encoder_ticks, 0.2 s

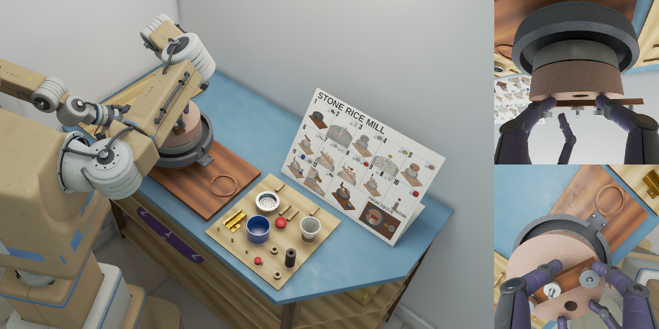R joints 104 19 -118 72 -72 16 -44, 481 -257 224, 3 -4 -100, -99 -11 -2, 40, tips 0 -28 146, 0 28 146. L joints 84 -6 -118 83 -15 -36 25, 461 -145 200, 55 -60 -58, 73 68 0, 52, tips 0 34 146, 0 -35 147. Torso joints 591. Base. Camera -493 -644 1229, 63 13 -77, 20 -98 0
3231,2266,706,2869,1226,2235,1549,40,0,-28,146,0,28,146,3001,1978,709,2989,1881,1643,2332,52,0,34,146,0,-35,147,591,0,0,2048

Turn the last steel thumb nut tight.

3233,2265,706,2868,1225,2237,1549,40,0,-28,146,0,28,147,3001,1977,708,2987,1881,1642,2332,50,0,33,145,0,-34,147,591,0,0,2048
